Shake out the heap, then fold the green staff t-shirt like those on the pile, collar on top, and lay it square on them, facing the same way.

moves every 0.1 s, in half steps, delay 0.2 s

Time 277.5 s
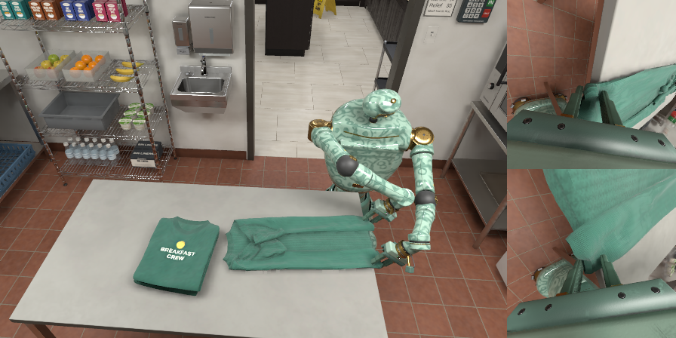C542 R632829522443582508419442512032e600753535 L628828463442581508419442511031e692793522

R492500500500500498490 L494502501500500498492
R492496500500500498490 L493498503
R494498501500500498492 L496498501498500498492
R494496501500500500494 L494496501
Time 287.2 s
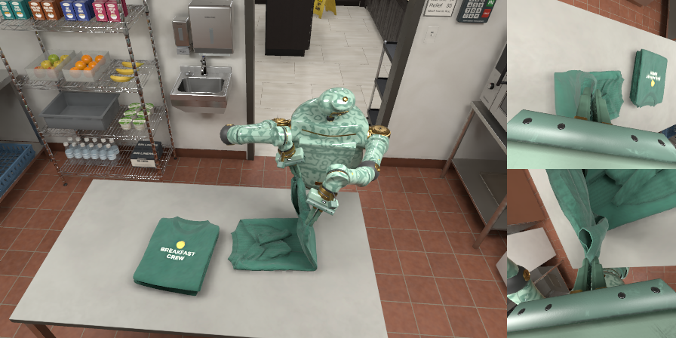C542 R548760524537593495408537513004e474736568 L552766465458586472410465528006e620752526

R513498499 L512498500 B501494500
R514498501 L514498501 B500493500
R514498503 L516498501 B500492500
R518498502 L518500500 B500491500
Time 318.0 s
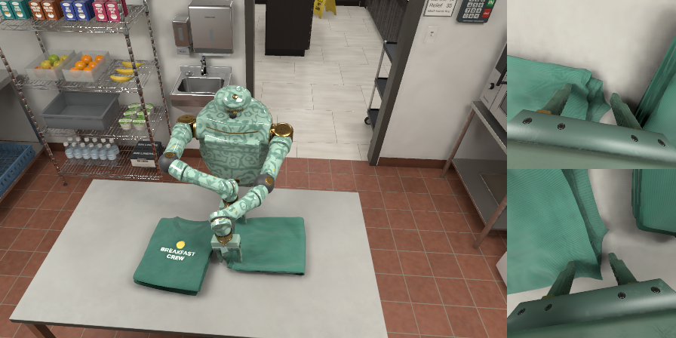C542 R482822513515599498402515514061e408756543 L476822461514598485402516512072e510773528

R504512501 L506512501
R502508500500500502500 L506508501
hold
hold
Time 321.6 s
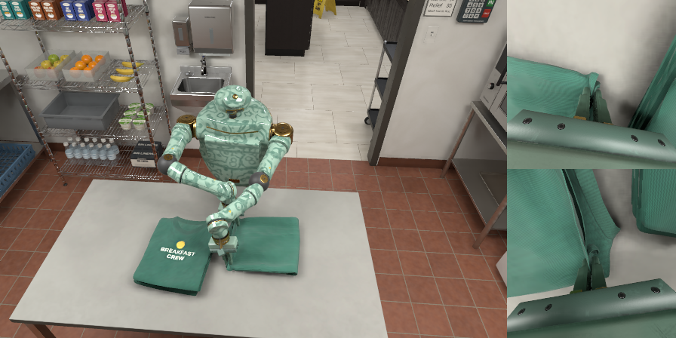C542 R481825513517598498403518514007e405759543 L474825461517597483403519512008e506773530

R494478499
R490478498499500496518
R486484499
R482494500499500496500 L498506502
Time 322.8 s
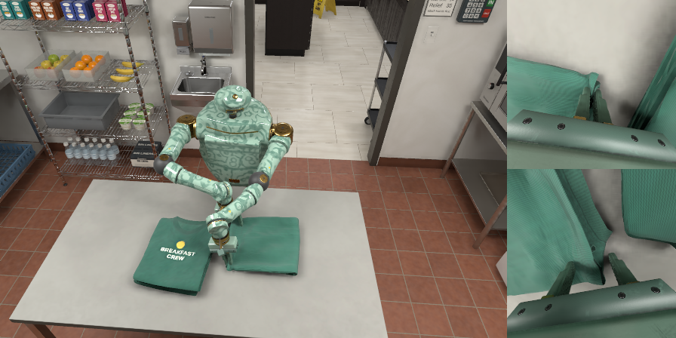C542 R477826513520598497403521514062e401760544 L474825461517597483403519512008e505773530

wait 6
R502504500502500502500
R504506499501500506500
R504506499501500506500
hold
R502504500
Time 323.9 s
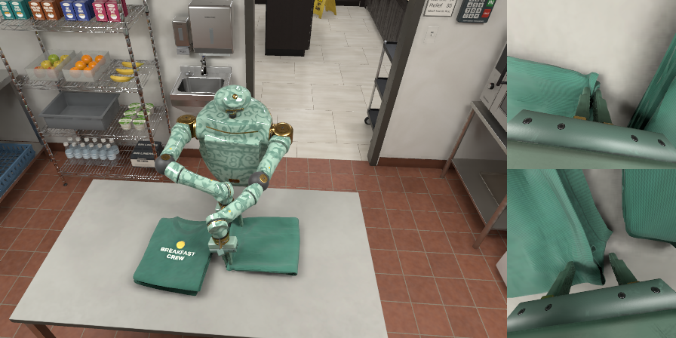C542 R478826513517599497402517514062e403759543 L474825461517597483403519512008e505773530

hold
R502504500500500498492
R504506501500500500500
R506506501500500502493
R504506501500500500500
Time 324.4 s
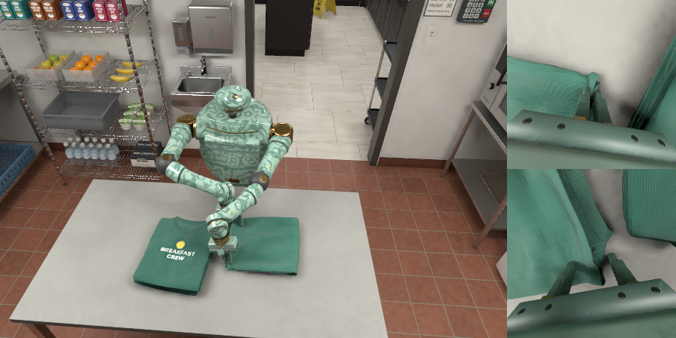C542 R478826513517599498402517514054e403759543 L474825461517597483403519512008e505773530

R498504500500500498490
R496504501501500496500
R493504503499500494490
R493504503499500494490
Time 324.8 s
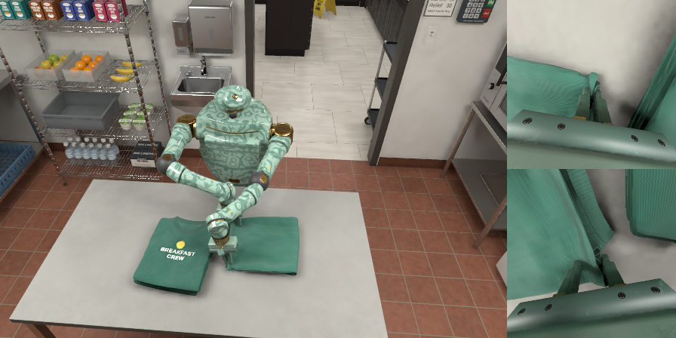C542 R479826513517599497402517514038e404759543 L474825461517597483403519512008e505773530

R494506501499500494492
R494506501499500496500
R493506503501500496490
R491504502500500500490
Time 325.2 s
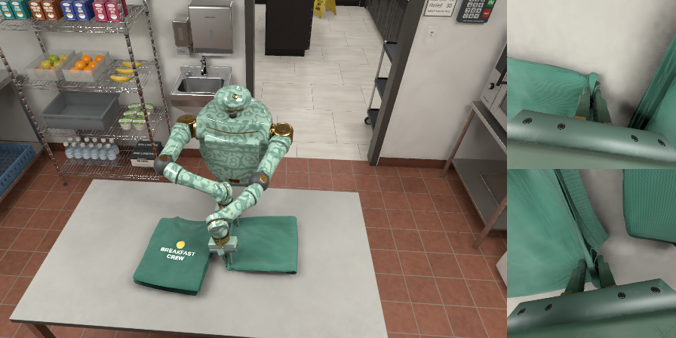C542 R478826513521598497403522514022e400760544 L474825461517597483403519512008e505773530

R494506501502500502493
R496504501501500504493
R496504501501500506495
R496504501501500504495
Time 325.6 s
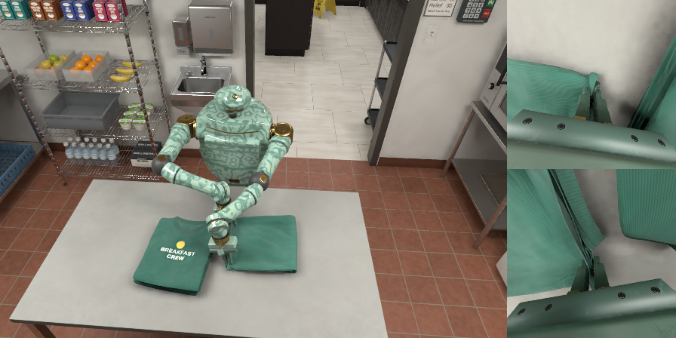C542 R477826513523597497404524514009e398761544 L474825461517597483403519512008e505773530

hold
hold
hold
hold
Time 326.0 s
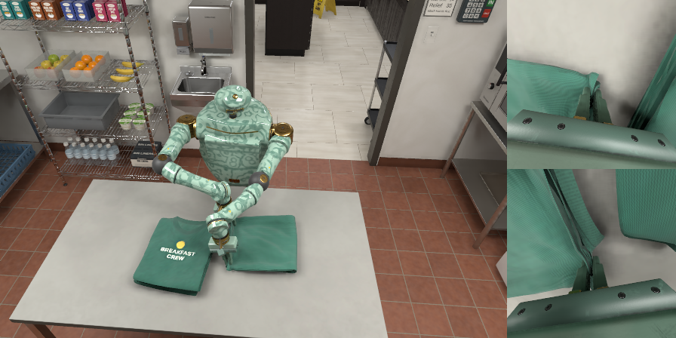C542 R476825514522598497403522514007e399760544 L474825461517597483403519512008e505773530

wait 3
R500492502499498504500 L504494501502498502500
R502478502 L508482502501496504500
R506462501501496506500 L514466503501496504500
R510448502501492506500 L518452504499494504500
R512440502501492506500 L518444504499494504500
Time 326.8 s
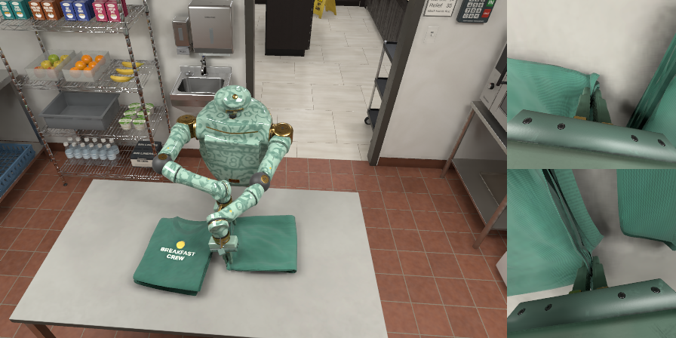C542 R477823514520598497403520513006e400757544 L475822461516597484402518510007e509773529

R512438502501492506500 L518444504499494504500
R510438502501492506500 L518446504499494504500
R510440502501492506500 L518446504499494504500
R510442502501492506500 L518446504501494504500
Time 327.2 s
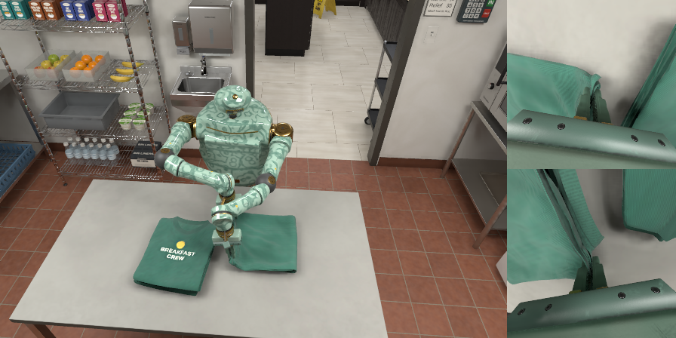C542 R479812514516599499402516508006e404750544 L478812462514598484401515507007e514772527

R512442502501492504500 L516446503501494504500
R509452504501494504500 L513456505499494504500
R505466503499496504500 L509468504
R502482500 L506484501
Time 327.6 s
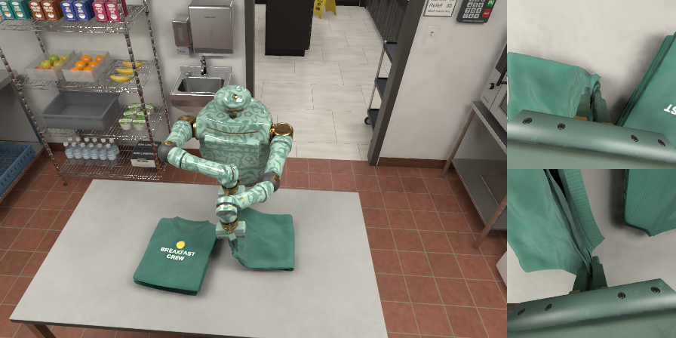C542 R481798514512599500401512502006e410740546 L482800462511598484401511502007e518768526

hold
hold
hold
hold
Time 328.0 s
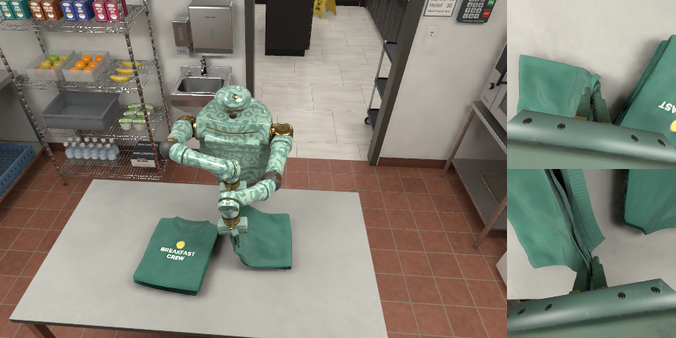C542 R482795514510599500401510501006e411738546 L483797462510598484401511501007e519767525

hold
R500498502
R500494502500498500500 L502496502500498500500e506494499
R501486504500496502500 L507486504500496502500
R501474506499492506500 L515474505499492506500
R498458508498488510500 L521460508500488510500
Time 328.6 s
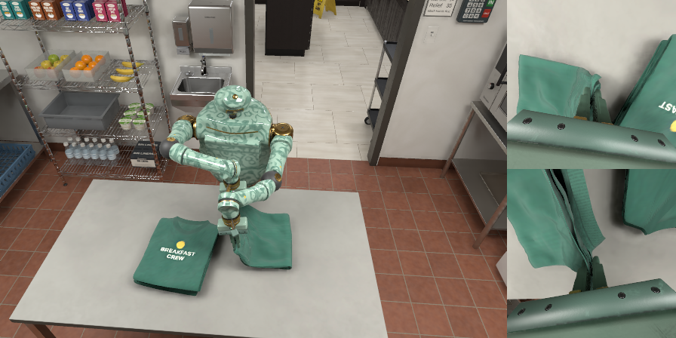C542 R481794514510599500401510500006e411738546 L483797462510598484401510500007e520766525

R498448508498484512500 L525450509500484512500e544476495
R498444510500482512500 L526446512498482512500e554466495
R498446510500482512500 L526450512498482512500e556462497
R496446507497482514500 L526450512499482514500
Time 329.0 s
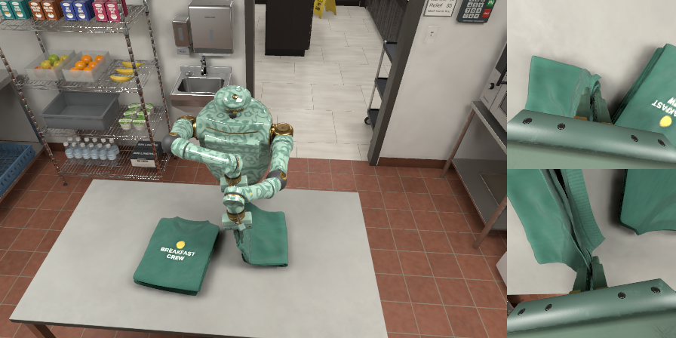C542 R481787515504600499400504492006e414732548 L487789463505599484400504492007e526764524

R496446507497482514500 L524448513499482514500
R497448505497482514500 L521448515499482514500
R495452503497480516500 L520450512499482516500
R494454501495480515500 L518454512497482516500
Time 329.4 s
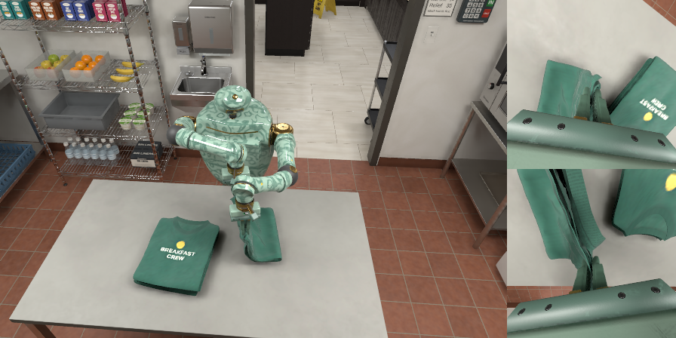C542 R481775516495600498402495479006e420723553 L492779466498598483402495479007e536757524

R492454500495482515500 L516456513495482515500
R486456499493482513500 L513458515495482513500
R484458499493482513500 L514456513497482516500
R480458498493482515500 L514458513497482516500
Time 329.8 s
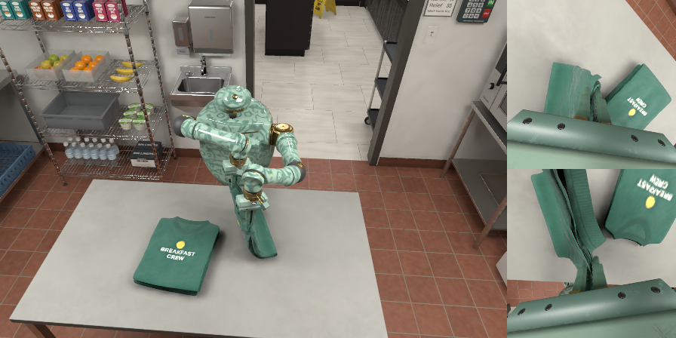C542 R479764516483598493408482465006e427715559 L497768469489597479408482465007e546751525

R480460498493482515500 L514460513495482515500
R478462499493480515500 L511462515495482515500
R476464499493480515500 L507464516495482515500
R476468499491482512500 L505468513497482516500
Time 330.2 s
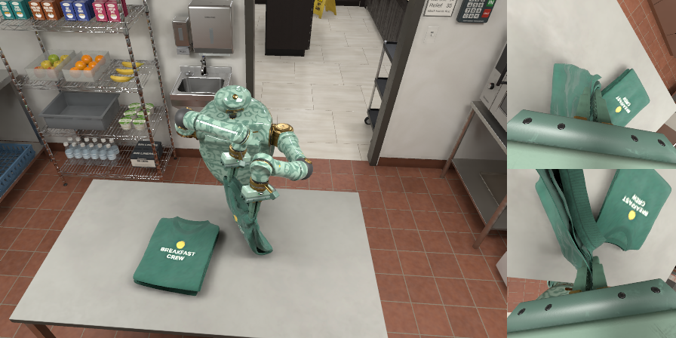C542 R475756515475596485416471454006e428709564 L500759471482595473416471454007e553749527

R476470499491482512500 L503470513495482515500
R474472499491482512500 L501472513493482513500
R476474497491482512500 L498474512491484512500
R475476495489482512500 L495476513491484512500
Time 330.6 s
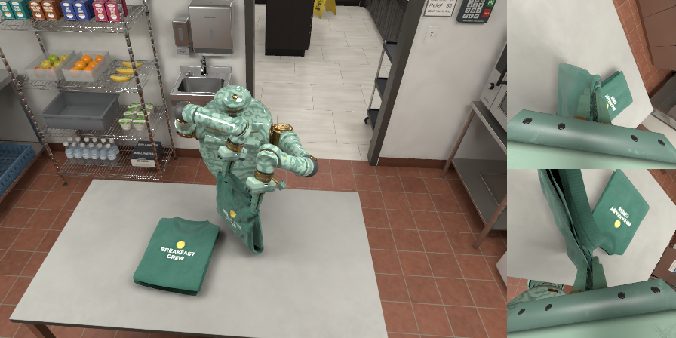C542 R470750515470593477425462446006e426705567 L501753473476592468425461446007e557747528

R471476492487482512500 L493476513489482512500
R469476490487482512500 L491476512489482512500
R468476487487482512500 L489476514489484512500
R468478485488482510500 L489478514489484512500
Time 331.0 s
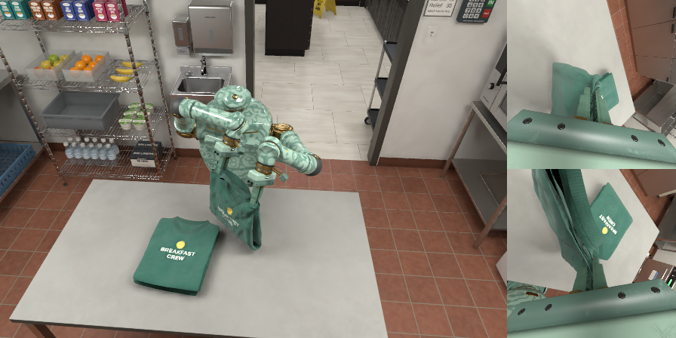C542 R465745513466588466436452440006e422702571 L500748476473587458436451440007e561747530

R466480485488482510500 L487480512489484512500
R464482484488482510500 L483482511489484512500
R463484482487482512500 L484484509487482512500
R463486480487482512500 L484486507487482512500
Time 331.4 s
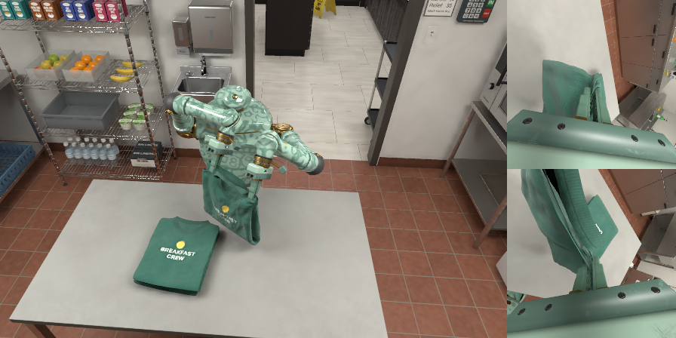C542 R457740509465581453450441437006e413699574 L497743478471580447450440437007e563746531

R463490480486482509500 L483490505489484512500e495506497
R462492478486482507500 L481492502490484510500e487508493
R462494476486482507500 L480494498488482508500e489502496
R461496471486482507500 L478496496486482507500e485498495
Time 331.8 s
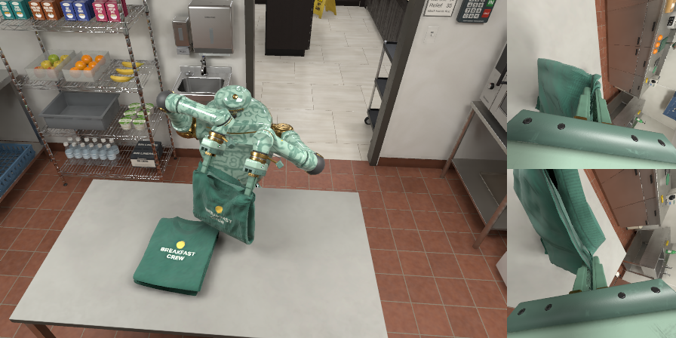C542 R450738505466574442462433437006e407698576 L494741479472573438462432437007e563747530

R462496468487480505500 L477494495486482507500
R461496463487480505500 L475496495487482505500
R457494460487482505500 L471496492487482505500
R460494459487482503500 L469496493487484505500
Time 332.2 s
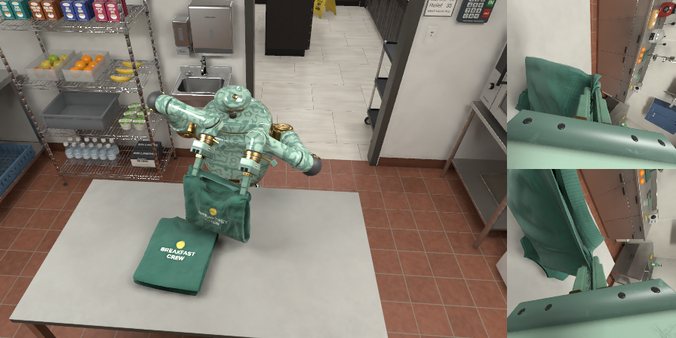C542 R441737498473565430475424439006e393701576 L489740478478565427475424440007e558746529

R460496457487482503500 L469494492487484505500
R460496457487482505500 L469494490489484506500
R461496459489484504500 L471496490489486506500
R470496467491488502500 L477496491491488504500
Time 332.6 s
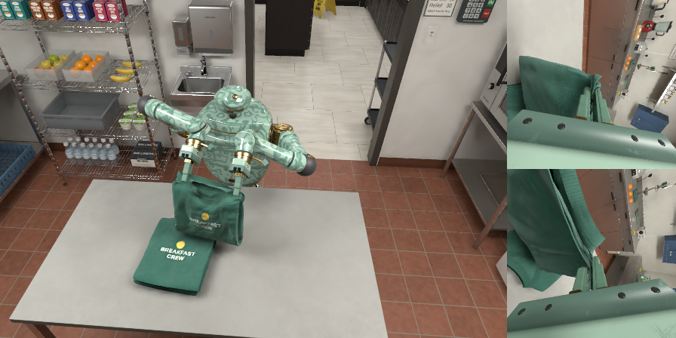C542 R433736490480559422484419443006e386705576 L483740476484558420484419444007e553745528

R482496480493492503500 L485498495493492503500
R492496490
L500498502
hold
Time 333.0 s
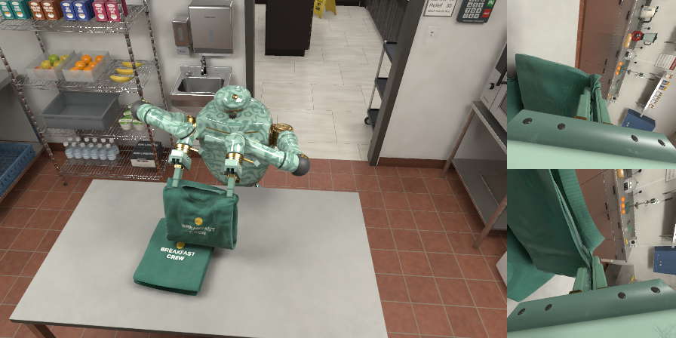C542 R427736483486554417491416447006e379709575 L478739474490553416491415448007e547744527

hold
hold
hold
hold
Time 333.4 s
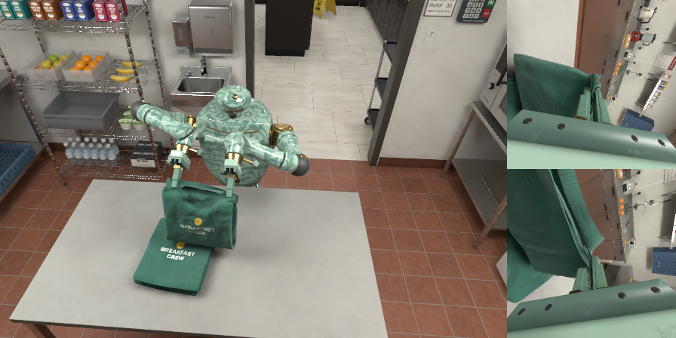C542 R427736482486553417491415447006e379710575 L478739474490553416491415448007e547744527

hold
hold
hold
hold
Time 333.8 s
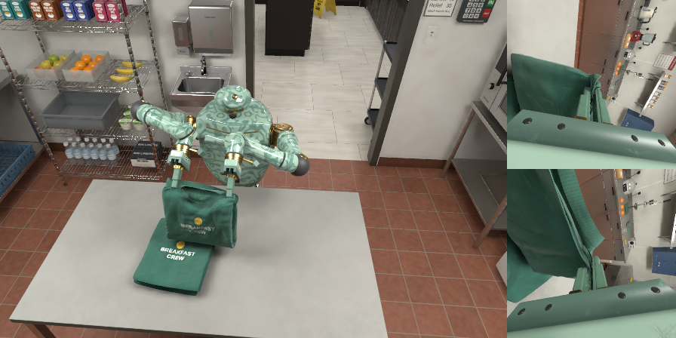C542 R427736482486553417491415447006e379710575 L478739474490553416491415448007e547744527

hold
hold
hold
hold
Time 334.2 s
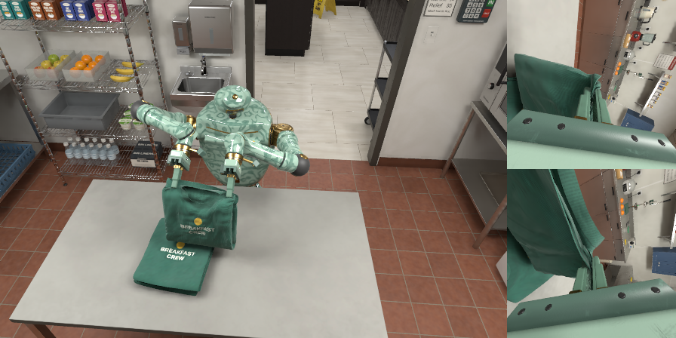C542 R427736482486553417491415447006e379710575 L478739474490553416491415448007e547744527

hold
hold
B501496500
B503484500
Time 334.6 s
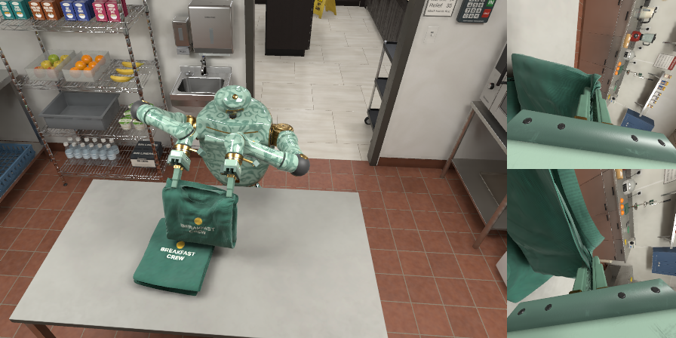C542 R427736482486553417491415447006e379710575 L478739474490553416491415448007e547744527

B507468500
B510456501
L490500500500498500500 B511449501
B510450501
